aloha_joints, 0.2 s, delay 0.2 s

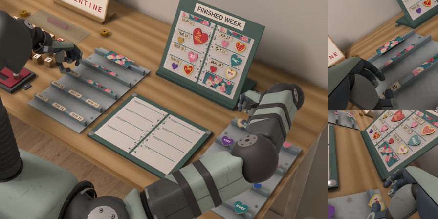R joints 113 44 51 63 31 -47 -71, 608 -272 33, -20 32 -93, 83 55 1, 22, tips 13 14 90, 14 61 91, 5 37 62, -8 34 55. L joints 124 56 51 99 34 -9 -43, 566 240 31, -5 -36 -93, -99 14 0, 12, tips 14 -20 90, 15 -54 92, 5 -37 62, -8 -33 55. Torso joints 549. Base. Camera -338 -545 1011, 63 34 -70, 47 -88 0
[2.169, 0.982, 0.881, 1.720, 0.602, -0.165, -0.750, 0.15, 0.014, -0.020, 0.090, 0.015, -0.054, 0.092, 0.005, -0.037, 0.062, -0.008, -0.033, 0.055, 1.981, 0.762, 0.887, 1.095, 0.540, -0.824, -1.241, 0.27, 0.013, 0.014, 0.090, 0.014, 0.061, 0.091, 0.005, 0.037, 0.062, -0.008, 0.034, 0.055, 0.549, 0.000, 0.000, 0.000]

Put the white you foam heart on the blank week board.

[2.162, 0.982, 0.878, 1.718, 0.595, -0.162, -0.753, 0.11, 0.014, -0.024, 0.090, 0.014, -0.054, 0.091, 0.005, -0.037, 0.063, -0.008, -0.035, 0.055, 1.969, 0.757, 0.888, 1.082, 0.531, -0.830, -1.242, 0.27, 0.014, 0.015, 0.090, 0.014, 0.063, 0.091, 0.005, 0.036, 0.063, -0.008, 0.034, 0.056, 0.549, 0.000, 0.000, 0.000]
